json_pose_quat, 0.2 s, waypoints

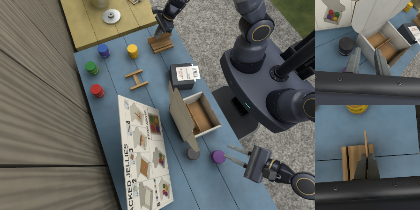R 377 -508 64, 50 -3 -87, -7 -100 0, 2. L 429 179 192, 42 -73 -54, -73 -63 27, 27. Base. Camera 680 104 861, -14 -30 -94, -89 46 -1
{"right": {"position": [0.377, -0.508, 0.064], "rotation": [0.007, 0.966, -0.036, 0.257], "gripper": 0.002}, "left": {"position": [0.429, 0.179, 0.192], "rotation": [0.303, 0.822, -0.308, 0.372], "gripper": 0.027}, "base": [0.000, 0.000, 0.000]}

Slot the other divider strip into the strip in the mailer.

{"right": {"position": [0.378, -0.503, 0.107], "rotation": [0.003, 0.965, -0.042, 0.258], "gripper": 0.000}, "left": {"position": [0.427, 0.173, 0.200], "rotation": [0.333, 0.841, -0.236, 0.354]}}
